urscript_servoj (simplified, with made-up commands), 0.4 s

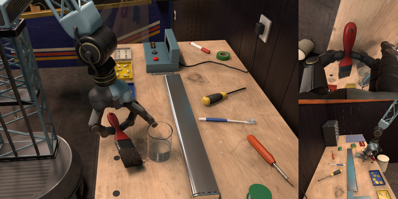R joints -46 54 11 101 -18 20 -42, 456 577 41, 3 12 -99, -37 92 10, 14, tips 0 -22 157, 30 102 173, 0 15 160, -30 103 173. Torso joints 690. Camera 1086 621 610, -81 6 -59, 8 100 -1
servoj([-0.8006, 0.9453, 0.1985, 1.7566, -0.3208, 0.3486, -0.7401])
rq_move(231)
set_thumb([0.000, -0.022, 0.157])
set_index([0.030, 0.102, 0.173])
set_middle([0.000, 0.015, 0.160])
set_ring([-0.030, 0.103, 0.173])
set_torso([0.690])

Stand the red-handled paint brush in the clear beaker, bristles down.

servoj([-0.8993, 0.7579, 0.0817, 2.0135, -0.1727, -0.0003, -0.4761])
rq_move(254)
set_thumb([0.000, -0.018, 0.155])
set_index([0.030, 0.099, 0.175])
set_middle([0.000, 0.007, 0.156])
set_ring([-0.030, 0.095, 0.177])
